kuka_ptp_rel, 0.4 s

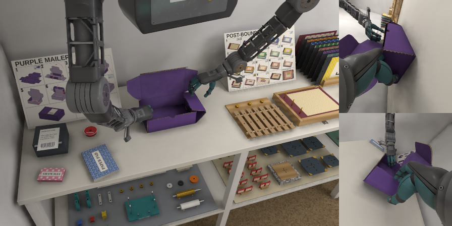R joints -29 63 -50 104 -10 18 10, 109 -206 99, 17 27 -95, 21 93 30, 59, tips 15 10 124, 21 84 126, 4 84 125, -13 82 122. L joints -37 16 -26 81 -56 29 -12, 152 62 24, 65 -22 -73, 9 97 -21, 4, tips 12 -39 121, 21 -56 123, 4 -61 123, -12 -64 121. Torso joints 763. Base. Camera -752 426 908, 66 -36 -66, -46 -89 3

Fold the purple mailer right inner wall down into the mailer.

R: PTP_REL {A1 9.36, A2 -8.41, A3 -5.77, A4 -18.08, A5 -2.80, A6 22.78, A7 5.70}
R: GRIP(47.1)
R: SET_thumb({thumb_x 0.0, thumb_y 8.7, thumb_z -1.0})
R: SET_index({index_x 0.3, index_y -7.3, index_z -0.3})
R: SET_middle({middle_x 0.1, middle_y -4.3, middle_z -0.4})
R: SET_ring({ring_x 0.0, ring_y -2.5, ring_z 0.0})
L: PTP_REL {A1 0.05, A2 -0.07, A3 0.00, A4 -0.10, A5 0.01, A6 0.03, A7 -0.05}
L: GRIP(0.0)
